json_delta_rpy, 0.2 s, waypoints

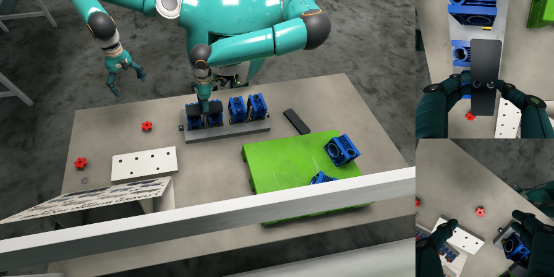R 308 -379 223, 0 0 -100, -77 64 0, 95, tips 0 -57 145, 12 56 147, -12 56 147. L 364 -90 166, 0 0 -100, 98 20 0, 39, tips 0 27 145, 12 -29 146, -12 -29 146. Base. Camera 882 -48 822, -50 -3 -87, -4 100 -1

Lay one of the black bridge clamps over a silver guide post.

{"right": {"position": {"x": -0.4, "y": 0.0, "z": 0.2}, "thumb": {"thumb_x": 0.0, "thumb_y": -0.5, "thumb_z": 0.0}, "index": {"index_x": 0.0, "index_y": 0.8, "index_z": -0.1}, "middle": {"middle_x": 0.0, "middle_y": 0.8, "middle_z": -0.1}}, "left": {"position": {"x": 0.0, "y": 0.0, "z": -7.0}, "rotation": {"roll": 0.0, "pitch": -0.1, "yaw": 0.0}, "grip": 0.19, "thumb": {"thumb_x": 0.0, "thumb_y": -33.4, "thumb_z": -14.9}, "index": {"index_x": 0.0, "index_y": 27.7, "index_z": -9.1}, "middle": {"middle_x": 0.0, "middle_y": 26.7, "middle_z": -8.8}}}
